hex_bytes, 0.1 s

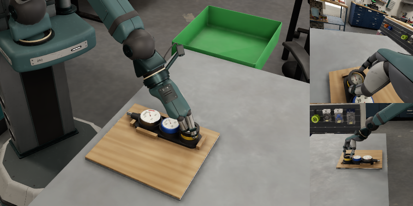R 88 665 731, 37 92 11, 30 0 -95, 30, tips 16 14 125, 15 73 125, 6 45 63. Camera 726, 0 63 78, 100 0 0

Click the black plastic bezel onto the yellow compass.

7F380081D800800800D82800800800800800800800800800
